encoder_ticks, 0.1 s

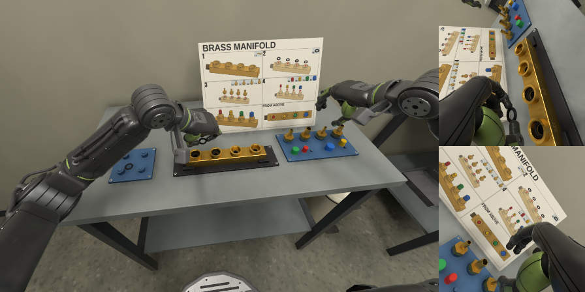R joints 21 75 -2 122 62 -65 15, 478 -373 1026, 32 -12 -94, 92 28 28, 44, tips 15 17 124, 24 76 125, 6 77 125, -10 41 66, -21 39 60. L joints 61 21 -53 111 52 -84 -7, 477 -7 959, 32 11 -94, -32 95 0, 10, tips 17 -28 107, 18 -64 108, 6 -43 68, -10 -41 61, -21 -41 55. Torso joints 378. Base. Head -7 47. Camera 101 -12 1346, 67 -8 -74, -12 -99 0
2284,2901,2030,3432,2755,1303,2220,44,15,17,124,24,76,125,6,77,125,-10,41,66,-21,39,60,2743,2284,1445,3306,2640,1090,1964,10,17,-28,107,18,-64,108,6,-43,68,-10,-41,61,-21,-41,55,378,0,0,2048,1968,2586

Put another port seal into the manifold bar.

2284,2901,2029,3432,2755,1303,2220,45,15,17,124,24,76,125,6,77,125,-10,40,66,-21,39,60,2761,2194,1405,3259,2600,1090,1992,7,17,-30,106,18,-60,107,6,-43,69,-10,-41,61,-21,-40,56,378,0,0,2048,1968,2586
